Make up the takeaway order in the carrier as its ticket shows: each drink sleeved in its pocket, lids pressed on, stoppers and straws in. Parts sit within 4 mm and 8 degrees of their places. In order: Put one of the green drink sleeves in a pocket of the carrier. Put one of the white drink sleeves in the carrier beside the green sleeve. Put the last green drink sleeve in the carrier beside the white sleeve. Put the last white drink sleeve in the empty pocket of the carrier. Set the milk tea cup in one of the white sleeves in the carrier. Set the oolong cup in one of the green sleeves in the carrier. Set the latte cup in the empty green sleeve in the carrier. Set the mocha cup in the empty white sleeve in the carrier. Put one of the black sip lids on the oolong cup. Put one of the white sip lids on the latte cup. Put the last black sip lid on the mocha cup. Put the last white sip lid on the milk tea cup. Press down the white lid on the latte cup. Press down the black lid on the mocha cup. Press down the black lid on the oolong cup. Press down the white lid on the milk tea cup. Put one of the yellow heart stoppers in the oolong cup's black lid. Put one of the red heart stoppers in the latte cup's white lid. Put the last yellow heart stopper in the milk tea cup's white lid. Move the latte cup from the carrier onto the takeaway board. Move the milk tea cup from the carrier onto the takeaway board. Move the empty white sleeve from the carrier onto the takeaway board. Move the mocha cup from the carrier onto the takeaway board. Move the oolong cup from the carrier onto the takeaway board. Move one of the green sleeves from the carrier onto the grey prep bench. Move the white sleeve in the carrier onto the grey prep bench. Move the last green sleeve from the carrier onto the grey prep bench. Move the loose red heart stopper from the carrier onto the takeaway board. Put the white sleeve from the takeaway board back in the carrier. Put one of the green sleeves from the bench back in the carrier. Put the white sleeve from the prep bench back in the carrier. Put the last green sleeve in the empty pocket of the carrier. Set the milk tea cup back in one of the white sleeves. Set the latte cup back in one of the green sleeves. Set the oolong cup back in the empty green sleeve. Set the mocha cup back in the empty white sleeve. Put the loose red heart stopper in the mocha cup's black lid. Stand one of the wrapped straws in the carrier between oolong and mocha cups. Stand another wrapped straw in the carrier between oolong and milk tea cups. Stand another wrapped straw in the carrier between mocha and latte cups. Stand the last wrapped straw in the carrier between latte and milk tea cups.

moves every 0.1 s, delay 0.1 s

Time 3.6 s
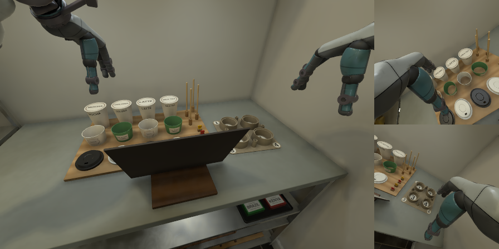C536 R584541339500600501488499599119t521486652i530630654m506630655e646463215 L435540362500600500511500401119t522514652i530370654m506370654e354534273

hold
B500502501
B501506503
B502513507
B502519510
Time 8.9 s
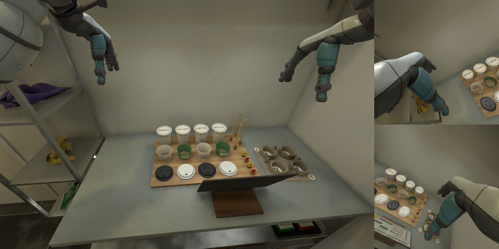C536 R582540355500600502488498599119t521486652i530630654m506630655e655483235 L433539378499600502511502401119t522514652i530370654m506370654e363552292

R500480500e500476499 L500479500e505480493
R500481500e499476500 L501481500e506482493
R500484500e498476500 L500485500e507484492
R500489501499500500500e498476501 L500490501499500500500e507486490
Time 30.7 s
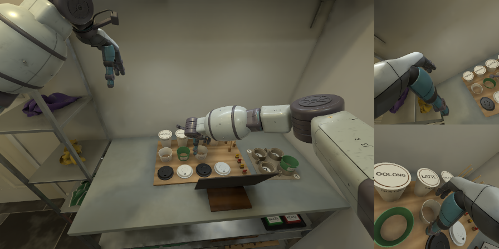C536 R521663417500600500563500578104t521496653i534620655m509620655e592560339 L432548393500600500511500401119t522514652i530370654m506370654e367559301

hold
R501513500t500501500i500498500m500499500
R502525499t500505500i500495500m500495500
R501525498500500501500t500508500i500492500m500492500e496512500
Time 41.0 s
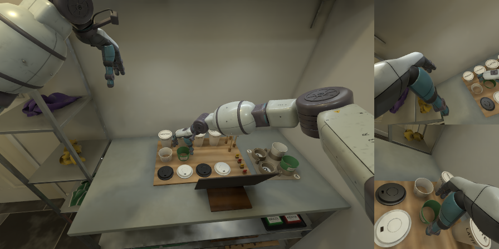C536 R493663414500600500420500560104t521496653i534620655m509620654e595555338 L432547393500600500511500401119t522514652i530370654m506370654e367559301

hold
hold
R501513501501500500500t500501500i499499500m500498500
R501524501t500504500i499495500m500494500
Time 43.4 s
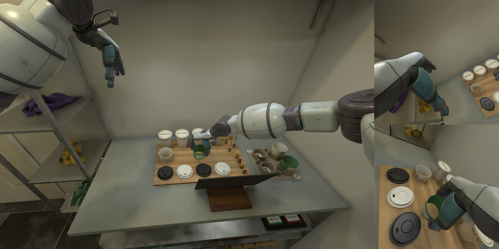C536 R521661407500600501421499562074t521511653i534606655m509605655e615551328 L432548393500600500511500401119t522514652i530370654m506370654e367559301

R552498492e535500473
R552498493499501500500t500501500
R553497496
R553499497500501499500
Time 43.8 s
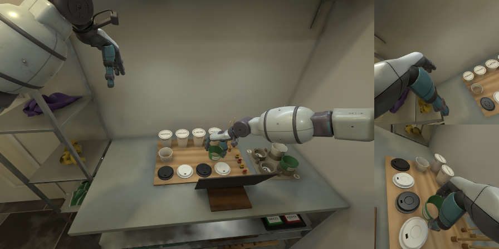C536 R544660405500600501422499562075t521511653i534606655m509605655e631552317 L432548394500600500511500401119t522514652i530370654m506370654e367559301

R553499501500501499500e525504476
R552497504499501500500t501500500e521503478
R552498505499501500500e518506480
R552497508500501500500t500501500e515506482
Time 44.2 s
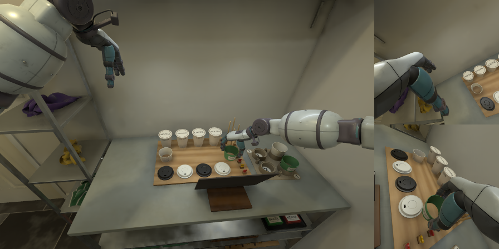C536 R568659404500600500423500563075t522511653i534606655m509605655e643554306 L432548393500600500511500401119t522514652i530370654m506370654e367559301

R551497510500501500500t499500500e511506485
R551498512e508507489
R551498514e505506492
R551500514499501499500t500501500
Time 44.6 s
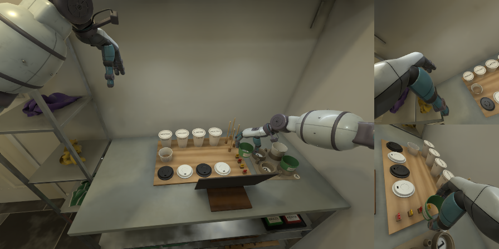C536 R590658409500600500423500564075t521510653i534606655m509605655e648557299 L432547393500600500511500401119t522514652i530370654m506370654e367559301

R549496517
R547499515500501500500
R539503513e496506504
R530505511500501499500
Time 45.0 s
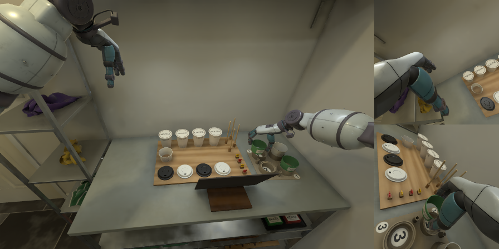C536 R612658415500600500424500565075t521510653i534606655m509605655e648561298 L432548393500600500511500401119t522514652i530370654m506370654e367559301

R517509507
R507512502
R501508500
hold
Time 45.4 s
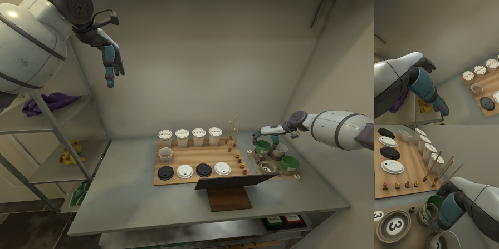C536 R618662417500600500424501565075t521510653i534606655m509605655e646563300 L432548393500600500511500401119t522514652i530370654m506370654e367559301

R500500500
hold
hold
hold
hold
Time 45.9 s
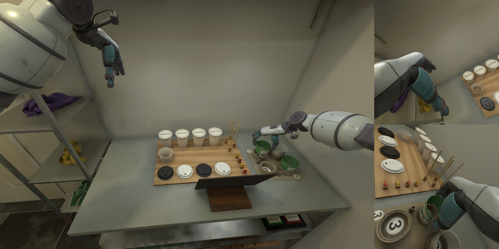C536 R618662418501600500424501565075t521510653i534606655m509605655e646564300 L432547393500600500511500401119t522514652i530370654m506370654e367559301

hold
R500504501
R500509502501500499500
R499511501
R499508501
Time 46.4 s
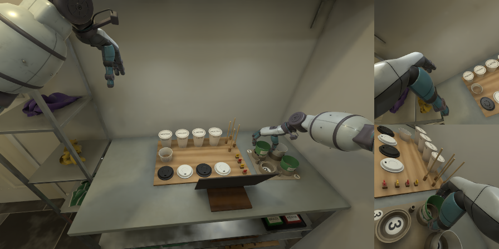C536 R618664418501600500424501565075t521510653i534606655m509605655e646565301 L432547393500600500511500401119t522514652i530370654m506370654e367559301

R500507500
R500506499
hold
hold
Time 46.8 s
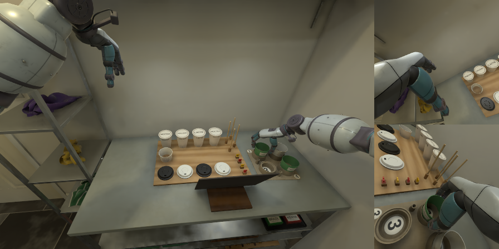C536 R618667418502600500424501565075t521510653i534606655m509605655e645567301 L432547393500600500511500401119t522514652i530370654m506370654e367559301

R501500501
hold
R500500500
hold
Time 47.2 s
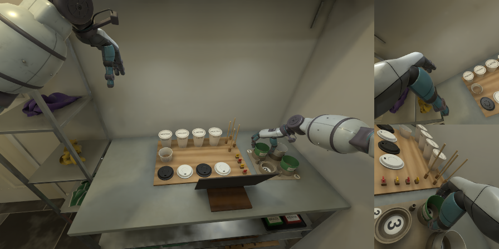C536 R618667418502600501424501565075t521510653i534606655m509605655e645567301 L432548393500600500511500401119t522514652i530370654m506370654e367559301

R500501500t500501500m500499500
Rt500499500m500501500
Ri500501500
Rt500498500i500502500m500502500
Rt500498500i500502500
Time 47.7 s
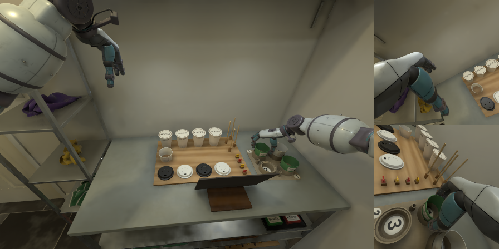C536 R618667418502600501424501565076t521510653i534607655m509606655e645567301 L432547393500600500511500401119t522514652i530370654m506370654e367559301

Rt500496500i500504500m500503500
Rt500493500i500507500m500507500
R500498500t500491500i500509500m500510500
R500489500t500490500i500509500m500510500
R500479500i500505500e505487497
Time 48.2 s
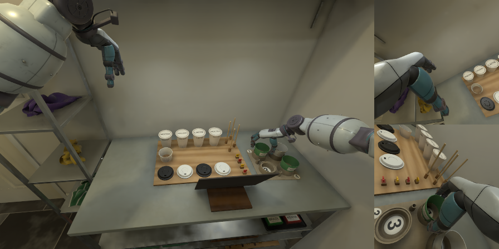C536 R618667418502600501424501565091t521502653i534615655m509613655e645567301 L432547393500600500511500401119t522514652i530370654m506370654e367559301

R498472499t500497500e506483495
R493473496e507484494
R482481490m500501500
R469492485
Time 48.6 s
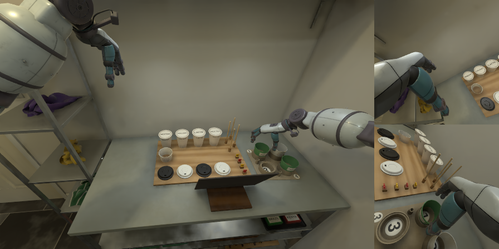C536 R617657418502600501424501565103t521496653i534620655m509619655e647561299 L432547393500600500511500401119t522514652i530370654m506370654e367559301

R458497481
R453499478500499501500e506490494
R449500477e503489498
R448499478e500491501
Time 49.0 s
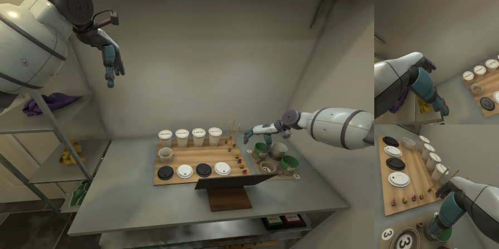C536 R600654410502600501424501565104t521496653i534620655m509620655e651556295 L432548393500600500511500401119t522514652i530370654m506370654e367559301

R448499480499499500500e497492504
R448500481e494493508
R447501482500499501500e492493512
R446499485500499501500e489492515
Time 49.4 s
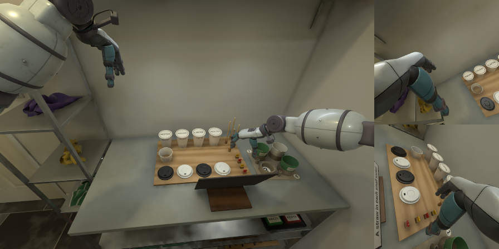C536 R577654401502600500424501565104t521496653i534620655m509620655e650553298 L432548393500600500511500401119t522514652i530370654m506370654e367559301

R446499488e485493519
R445499491500499500500e481493523
R445501493e478495525
R445500496500499501500e475497527
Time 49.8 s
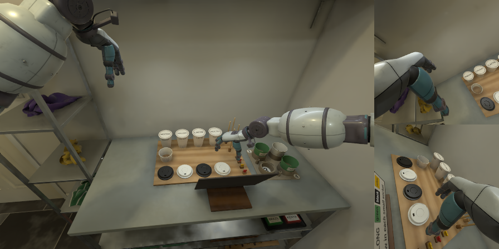C536 R553654395502600501423501564104t521496653i534620655m509620655e643549306 L432548393500600500511500401119t522514652i530370654m506370654e367559301

R445498500500499501500e472497527
R445500501e468500528
R445499505500499500500e466502528
R445500508e464504528
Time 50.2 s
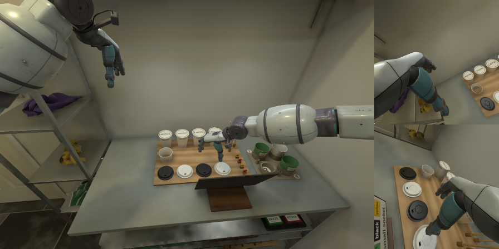C536 R529654395501600500422501563104t521496653i534620655m509620655e631548318 L432548393500600500511500401119t522514652i530370654m506370654e367559301

R446501510e461505528
R446499514501499501500e460504526
R447499515e457504524
R448501515500499500500e455506523
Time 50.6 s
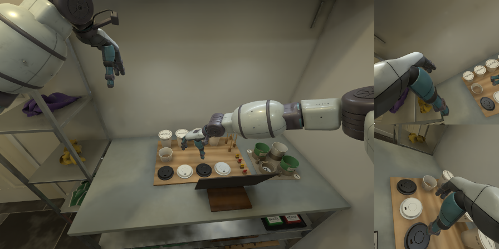C536 R505654399501600500421500562104t521496653i534620655m509620655e614549330 L432547393500600500511500401119t522514652i530370654m506370654e367559301

R447498518501499500500e454506521
R448501518e453507519
R451503519e453508516
R455506518e455511512
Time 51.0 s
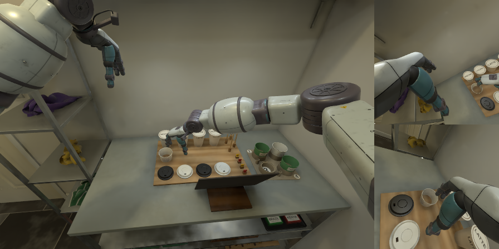C536 R482654406501600500421501561104t521496653i534620655m509620655e593552339 L432548393499600500511500401119t522514652i530370654m506370654e367559301

R466513513e465514508
R480519509501499500500e476515504
R492521504e487515502
R499516503e495510500
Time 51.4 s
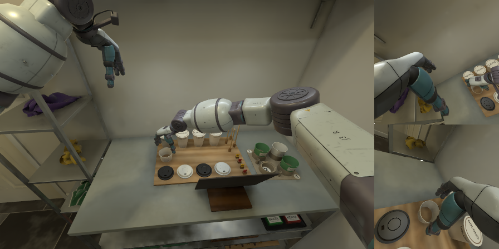C536 R466659412501600500420501560104t521496653i534620655m509620655e577558343 L432548393500600500511500401119t522514652i530370654m506370654e368559301

R501510500
hold
hold
hold
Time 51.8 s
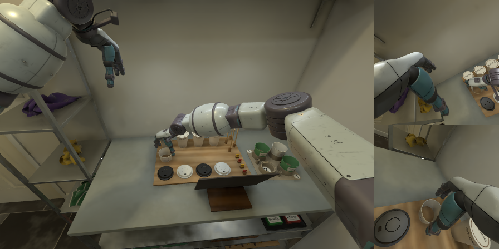C536 R466663412501600501420500560104t521496653i534620655m509620655e575560343 L432547393500600500511500401119t522514652i530370654m506370654e367559301

R501501500
hold
hold
hold
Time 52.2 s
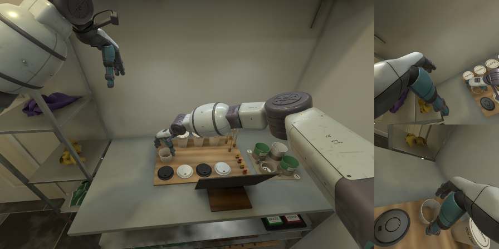C536 R466663412501600501420500560104t521496653i534620655m509620655e575560343 L432548393500600500511500401119t522514652i530370654m506370654e367559301

R500512500500500501500t500503500i500497500m500497500
R501523499t500506500i500494500m500493500
R501525499t500509500i500491500m500490500
R500515501t500510500i500490500m500489500
